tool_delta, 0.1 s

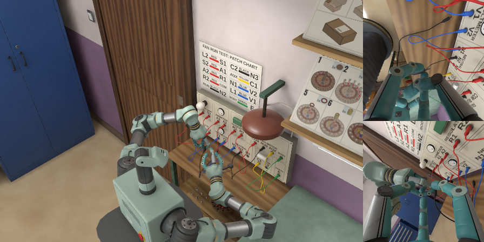R 63 1308 1334, -8 -20 98, -2 98 20, 40, tips 0 -28 146, 24 14 147, -24 14 147. L 35 1344 1429, 32 95 -1, 37 -11 92, 19, tips 0 -28 102, 10 -2 143, -13 -5 146. Base. Camera 1551, -4 63 78, 100 7 0

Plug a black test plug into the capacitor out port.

R480517541494501500501i500500500m500500500 L505513479488497460485t500500500i491500496m508502496 B500500500
